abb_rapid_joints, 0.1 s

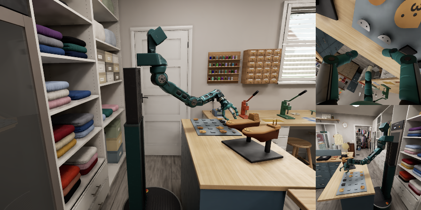R joints -25 49 59 -57 -98 -67, 688 125 1038, 52 -14 -84, 4 99 -14, 72, tips 0 -39 153, 41 24 152, -40 23 153. Torso joints 737. Base. Camera 141 -1209 1433, -6 98 -21, 100 6 -2
MoveAbsJ [-25.0,49.3,58.5,-57.4,-98.5,-66.9], vmax, fine, tool0;
g_MoveTo 71.9;
Set_thumb [0.0,-38.8,152.8];
Set_index [40.8,23.6,152.2];
Set_middle [-40.5,23.4,152.6];
Set_torso [737.3];
Set_base [0.0,0.0,0.0];

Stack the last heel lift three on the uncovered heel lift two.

MoveAbsJ [-29.0,47.5,56.4,-65.2,-99.4,-80.1], vmax, fine, tool0;
g_MoveTo 71.4;
Set_thumb [0.0,-38.7,152.8];
Set_index [40.6,23.3,152.2];
Set_middle [-40.0,23.7,152.6];
